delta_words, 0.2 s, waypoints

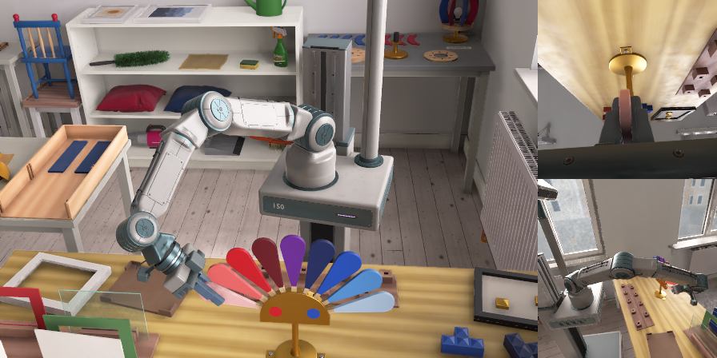R -141 860 968, 68 72 -8, 12 0 99, 7. Base. Camera 1025, -2 51 86, 100 4 0

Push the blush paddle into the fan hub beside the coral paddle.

R left 1 up 1 open 24 B500500499
